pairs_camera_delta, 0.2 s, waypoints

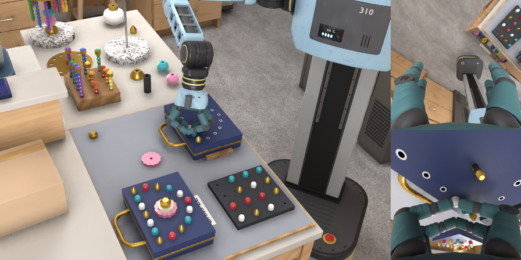R -20 14 1336, -11 93 36, 97 17 -15, 5, tips 18 -11 105, 19 11 105, -19 5 107, -19 -5 108. L 475 -54 995, -3 77 64, -90 -29 31, 112, tips 19 66 131, 19 -66 131, -19 -66 131, -19 66 131. Base. Camera 920, 3 -77 -64

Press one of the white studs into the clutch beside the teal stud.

R: position x=+1 y=-11 z=-12 rotation rx=-0.9 ry=+0.0 rz=+0.2 grip=+5 thumb thumb_x=+0 thumb_y=-3 thumb_z=+0 index index_x=+0 index_y=+3 index_z=+0 middle middle_x=+0 middle_y=+3 middle_z=+0 ring ring_x=+0 ring_y=-3 ring_z=+0 | L: position x=-2 y=+0 z=-1 rotation rx=+0.0 ry=+0.1 rz=-0.1 | base forward=+0 left=+0 turn_left=+0.0
